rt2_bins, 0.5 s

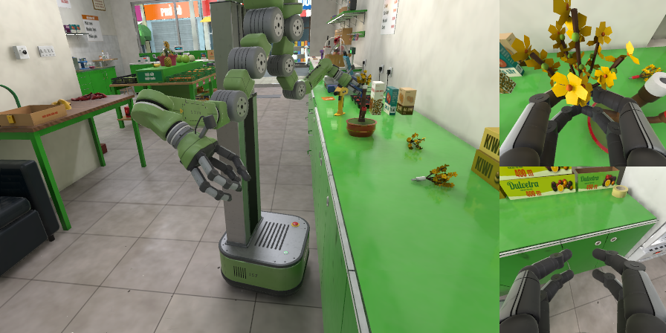R 175 -770 242, 79 -11 -60, -11 -99 4, 30, tips 18 -23 147, 18 22 147, -18 23 146, -18 -23 146. L 439 549 233, 82 14 -55, 13 -99 -6, 2, tips 19 8 143, 18 -11 145, -18 -5 145, -18 3 144. Base. Camera 397 -1281 523, -32 86 -39, 94 32 -5

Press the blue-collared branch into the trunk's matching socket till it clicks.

0 128 128 128 128 128 128 194 128 128 128 128 128 128 128 128 128 128 128 128 128 128 127 128 128 128 238 129 161 152 128 83 170 128 85 172 128 170 171 128 128 128
